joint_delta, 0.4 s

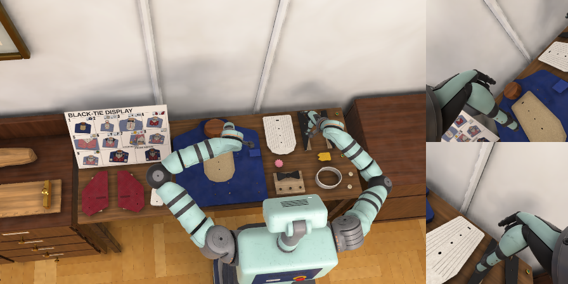R joints 48 55 -32 98 72 -72 63, 591 -226 1004, 11 26 -96, 99 5 13, 61, tips 13 -11 103, 13 89 104, 5 36 63. L joints 95 63 -66 116 102 -103 107, 492 133 1141, 0 0 -100, -100 0 0, 61, tips 13 11 103, 13 -89 104, 5 -36 63. Torso joints 281. Base. Camera -234 323 2761, 40 -7 -91, -10 -99 3

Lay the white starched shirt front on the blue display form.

R485487518492546457545499t500500500i501500500m500500501 Lt500500500i500500500m500500500 B500500500
